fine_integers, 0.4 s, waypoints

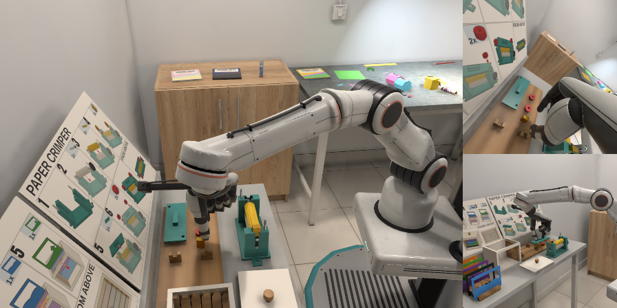R 634 261 88, -2 0 -100, 10 -100 0, 20, tips 21 38 177, 21 96 179, 9 63 102, -14 58 91, -31 56 81. Base. Camera 511 891 678, 8 -85 -53, -100 -9 -1
63441,26136,8795,31363,1559,-266,2023,2090,3778,17662,2143,9597,17855,864,6266,10168,-1444,5803,9086,-3089,5623,8150,0,0,0

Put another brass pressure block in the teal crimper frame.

65043,25999,7474,31386,1450,19,2025,2091,3775,17665,2115,9539,17843,872,6277,10460,-1446,5762,9288,-3036,5631,8349,19,1,-1
